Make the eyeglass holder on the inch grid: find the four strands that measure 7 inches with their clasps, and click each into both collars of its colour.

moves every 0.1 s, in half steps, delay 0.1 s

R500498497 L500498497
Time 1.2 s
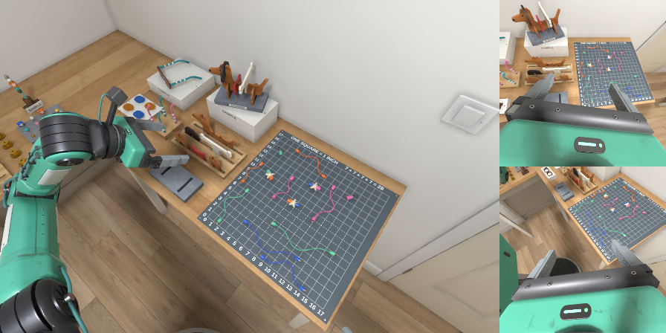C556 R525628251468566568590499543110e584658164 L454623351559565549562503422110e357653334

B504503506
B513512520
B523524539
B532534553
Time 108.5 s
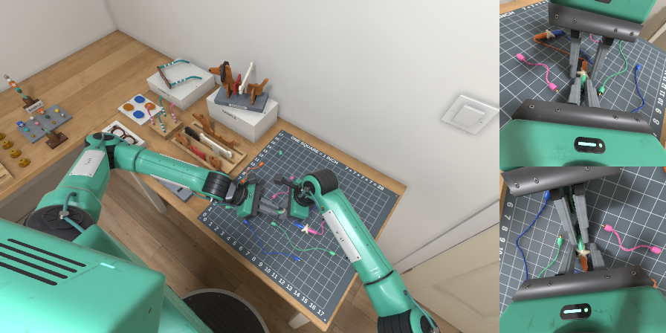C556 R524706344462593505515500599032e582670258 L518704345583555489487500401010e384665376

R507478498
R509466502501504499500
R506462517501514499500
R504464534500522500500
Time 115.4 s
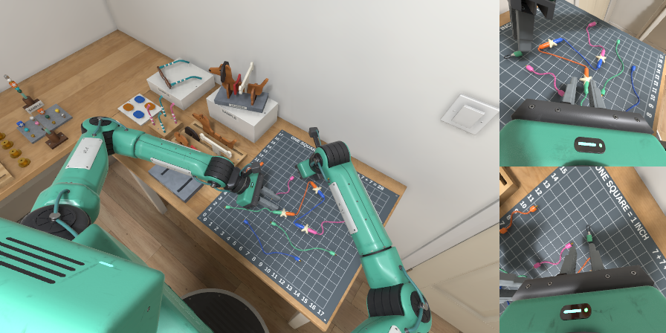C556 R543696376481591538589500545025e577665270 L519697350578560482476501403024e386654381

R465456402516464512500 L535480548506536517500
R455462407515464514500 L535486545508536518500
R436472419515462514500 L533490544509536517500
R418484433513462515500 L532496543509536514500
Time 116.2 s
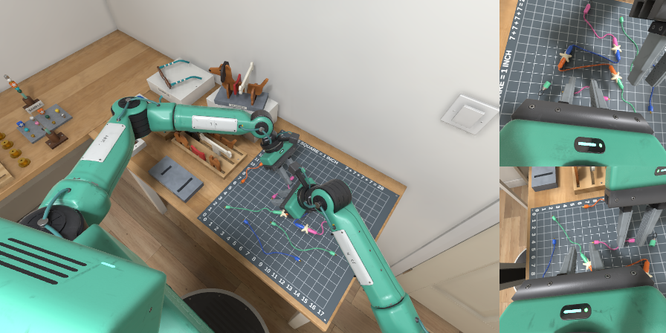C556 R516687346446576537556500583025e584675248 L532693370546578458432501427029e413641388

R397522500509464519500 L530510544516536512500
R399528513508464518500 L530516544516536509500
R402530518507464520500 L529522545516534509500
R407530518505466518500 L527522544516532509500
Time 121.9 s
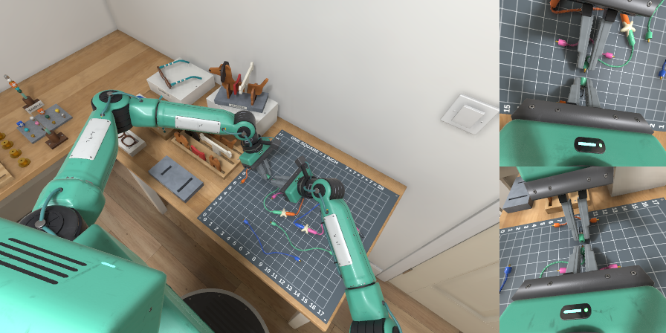C556 R518703373436558550562500579010e570687255 L510704378534591474439500421011e401635388

R493498502
R492496503
R494496503
R494498503
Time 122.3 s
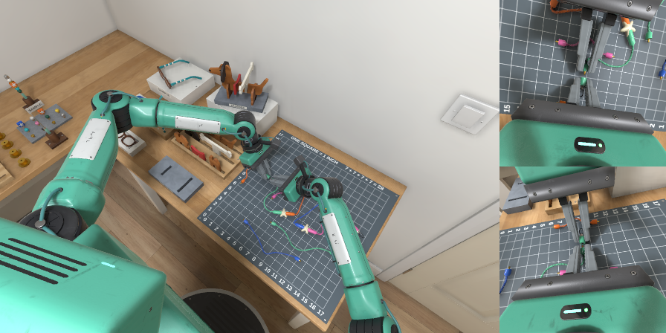C556 R517702374436558550562500579010e570686256 L510704378534591474439500421011e401635388

R493498502
R493498502
R493498502501500501500
R492498503 L505498494500500497500
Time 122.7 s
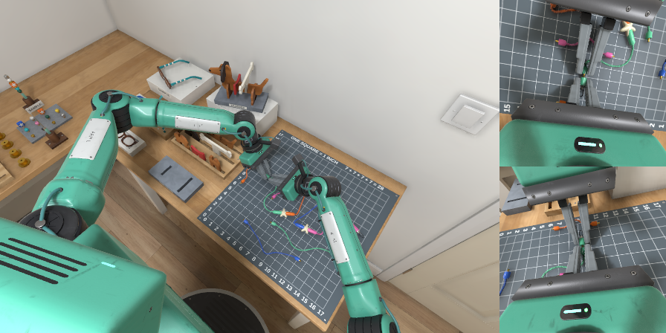C556 R516702375436559550562500578010e569686257 L510704378533591474439500421011e401635388

R490498505503500503500 L509498490
R486496506 L514498485498500496500
R482496508504500504500 L516496482496500496500
hold
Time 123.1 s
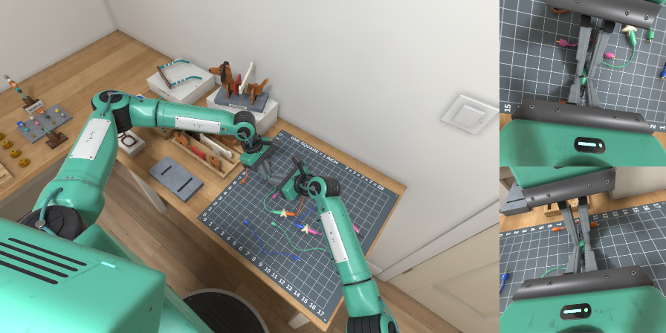C556 R516703375436558551562500578010e569687257 L511704379534591475439501421011e401636388

hold
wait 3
R490500502501500501500 L507500490498502496500
R494502497 L504502493500502497500
R497506497 L500506494500500500500
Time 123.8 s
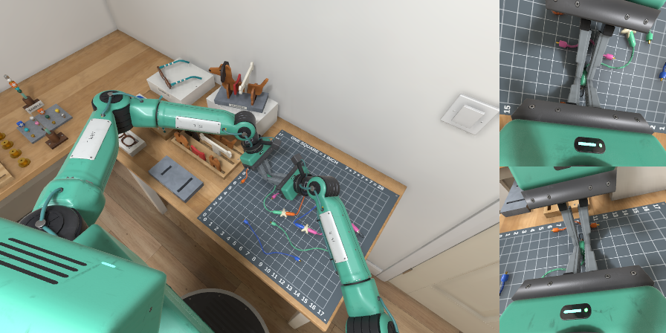C556 R515703375437558551563499578010e568687257 L511704378534590474439501421011e401636388

R498506496500498500500 L498508496
R500506497 L499506499
R500502497500500500500 L499504499
R501502496 L499502499
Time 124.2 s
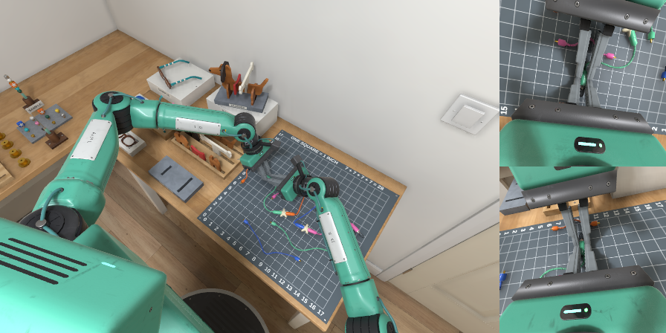C556 R515704375436558551562499578010e568687257 L511705378534590474439500421011e401637388

hold
hold
hold
R501494496500500500514 L499496499500500500514
R504490496 L497492500
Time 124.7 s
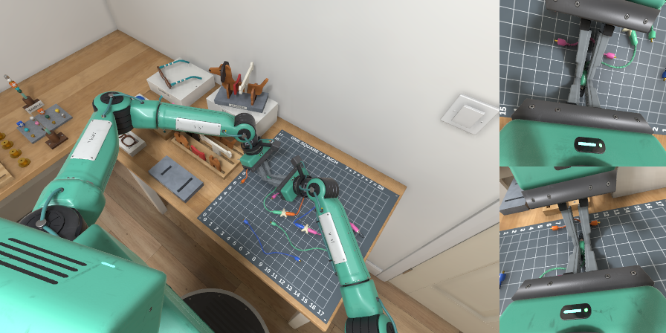C556 R515705375436558551562499578010e568688257 L511706378534590474439500421011e401637388

R509476490 L496484502
R516464482499502499500 L496476502
R534454469497508494500 L497466497
R550450454494516492500 L500460494
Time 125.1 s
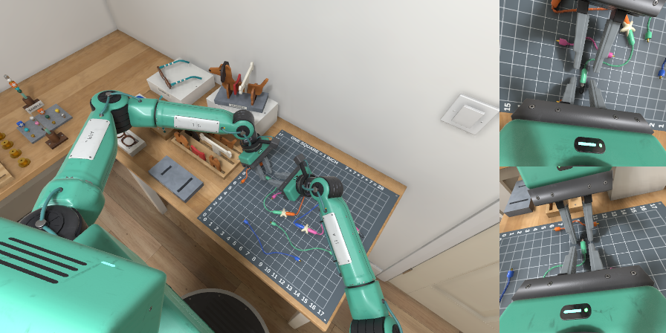C556 R519698372439559552564499577024e572685254 L510702379534590474439500421025e400635388

R567450439490522491500 L511452485
R575452430487526488540e551474444 L520448475503500500540e520474505
R579454429487526488540 L528444466503500500540
R580456427485526489540 L528442463500500500540
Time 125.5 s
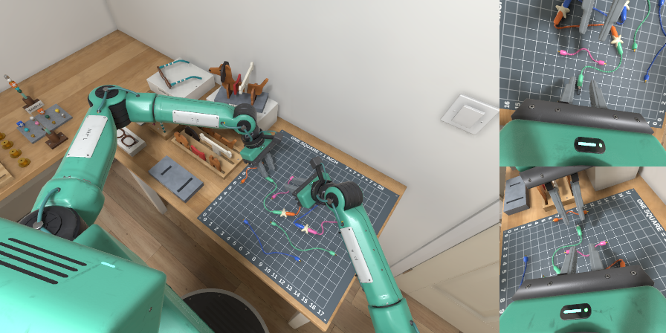C556 R532689361451567556575499566034e581681246 L513693375534590475439501421039e401632389

R580454427485526489540 L530442462500500500540
R579454429484526488536 L530444462500500500532
R579454429483526489500 L530444465
R576458432484526491500 L527448465
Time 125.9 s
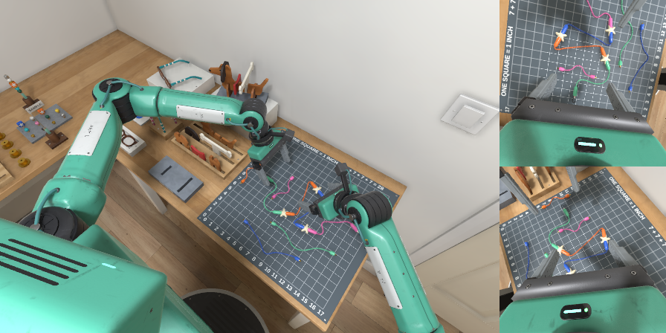C556 R550679344470577556587499548100e593671231 L520680367534590475439501421100e408626390

R563466444487522493500 L520460472
R545474457490516496500 L513474480
R524484476494508497500 L505486491
R508492491
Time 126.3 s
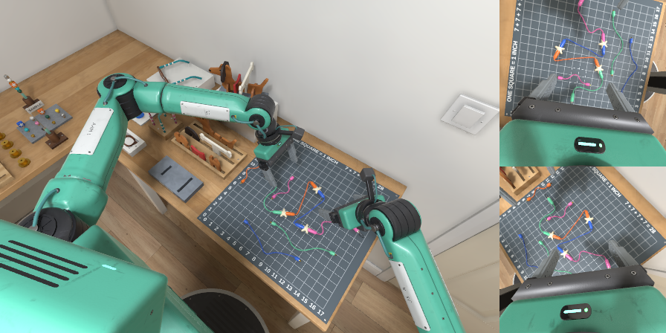C556 R560674335479582554593499538100e597665225 L523674363534590475439501421100e412623390

R501498499499500499500
R499498499
L499498499
hold
hold
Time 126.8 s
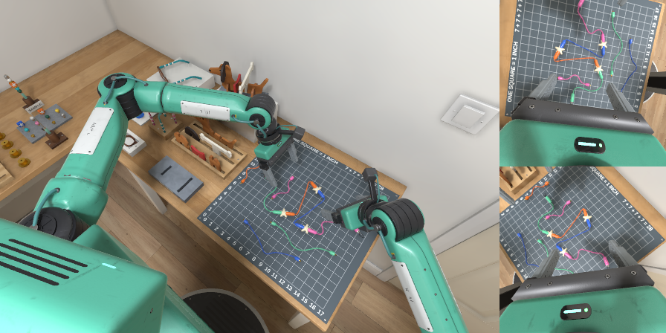C556 R561673335480582553593499537100e598664224 L523674363534590475439501421100e412623390

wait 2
R497500500
hold
R497498500
hold
R499498499
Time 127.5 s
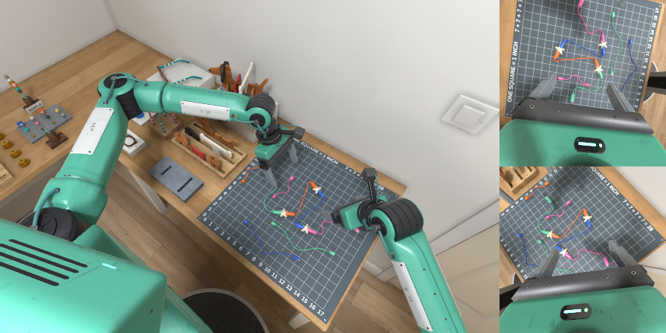C556 R561673335480582553593499537100e597664224 L523674363534590475439501421100e412623390

hold
hold
hold
hold
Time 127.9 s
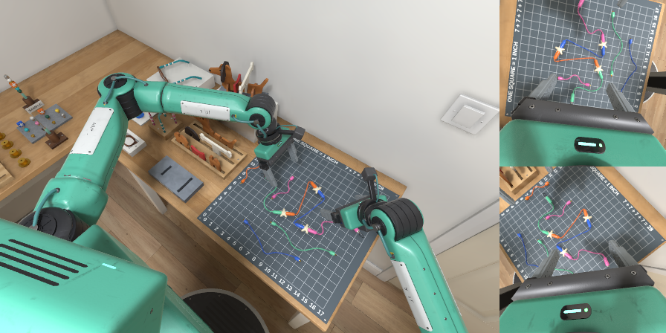C556 R561673335480582553593499537100e597664224 L523674363534590475439501421100e412623390

hold
hold
hold
hold
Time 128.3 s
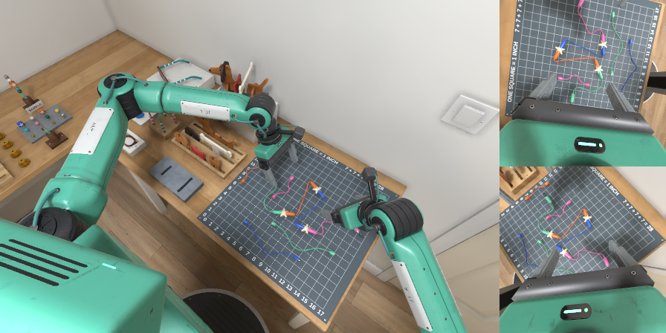C556 R561673335480582553593499537100e597664224 L523674363534590475439501421100e412623390

done
